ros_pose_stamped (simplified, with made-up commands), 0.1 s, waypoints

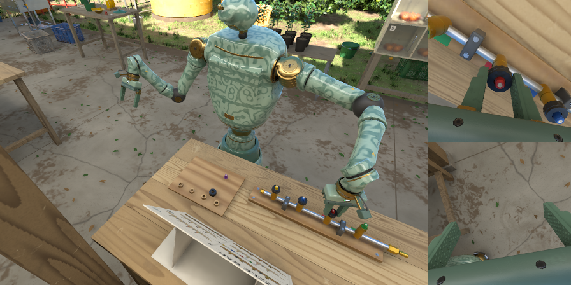R 409 -501 143, 48 0 -88, 0 -100 0, 110. L 399 600 102, 0 0 -100, 48 -88 0, 30. Base. Camera 967 520 791, -59 -45 -67, -60 80 0
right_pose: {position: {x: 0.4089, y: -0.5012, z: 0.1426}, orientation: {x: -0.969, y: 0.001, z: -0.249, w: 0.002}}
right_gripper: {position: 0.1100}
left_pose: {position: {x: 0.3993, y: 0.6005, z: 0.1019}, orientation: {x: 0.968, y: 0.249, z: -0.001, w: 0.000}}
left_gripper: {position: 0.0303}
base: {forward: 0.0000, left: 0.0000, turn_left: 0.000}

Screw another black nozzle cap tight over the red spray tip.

right_pose: {position: {x: 0.4092, y: -0.5014, z: 0.1424}, orientation: {x: -0.969, y: 0.003, z: -0.247, w: 0.001}}
left_pose: {position: {x: 0.3999, y: 0.6002, z: 0.1024}, orientation: {x: 0.995, y: -0.098, z: 0.003, w: 0.001}}
left_gripper: {position: 0.0244}
base: {forward: -0.0001, left: 0.0002, turn_left: 0.000}
